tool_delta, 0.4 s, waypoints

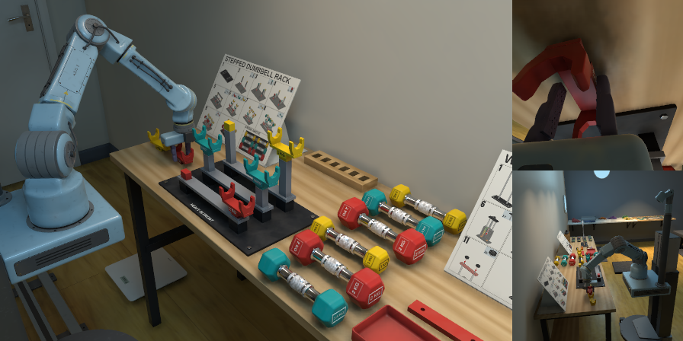R -247 722 1472, 0 100 0, 84 0 55, 39. Base. Camera 745, -1 47 88, 100 2 0

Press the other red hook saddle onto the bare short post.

R500498508500500500500 B500500500
